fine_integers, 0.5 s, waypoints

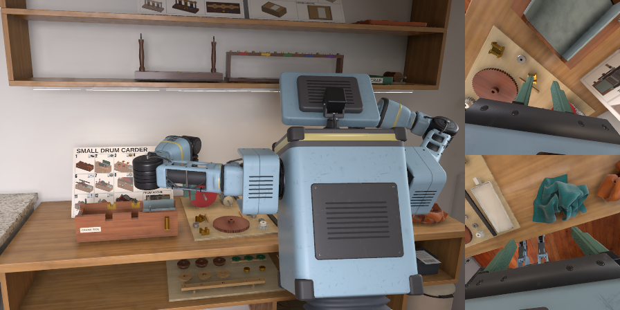R 381 -205 280, 0 0 -100, 0 -100 0, 110. L 428 444 119, 0 1 -100, 81 58 1, 36. Base. Camera -1065 449 654, 96 -11 -24, -11 -99 2
38062,-20464,28027,31413,-2,-2,11000,42756,44431,11940,-14342,-27889,-180,3600,0,0,0

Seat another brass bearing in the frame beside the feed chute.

38083,-20448,28027,31417,-1,0,11000,43034,40106,6354,-11505,-29190,29,3600,-16,16,4
